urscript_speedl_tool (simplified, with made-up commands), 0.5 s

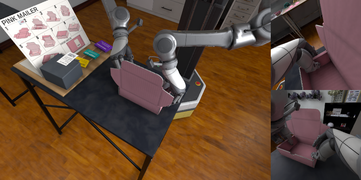R 14 494 498, 45 80 -39, -46 -16 -87, 20, tips 16 32 134, 26 69 136, 7 69 135, -11 43 72. L 153 535 383, -23 97 -8, -82 -15 55, 14, tips 15 -31 134, 25 -61 135, 6 -60 135, -11 -45 62. Base. Camera 1308, 5 78 63, 100 -7 0

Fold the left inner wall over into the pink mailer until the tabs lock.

right: speedl(in_tool([0.000, 0.000, -0.001, 0.00, 0.00, 0.00]), a=5)
right: rq_move(185)
right: set_thumb([0.000, 0.000, 0.000])
right: set_index([0.000, 0.000, 0.000])
right: set_middle([0.000, 0.000, 0.000])
right: set_ring([0.000, 0.000, 0.000])
left: speedl(in_tool([-0.005, 0.000, 0.011, 0.59, 0.15, 0.01]), a=5)
left: rq_move(255)
left: set_thumb([-0.003, 0.006, 0.003])
left: set_index([0.000, 0.000, 0.000])
left: set_middle([0.000, 0.000, 0.000])
left: set_ring([0.000, -0.002, -0.002])
set_base([0.000, 0.000, 0.000])
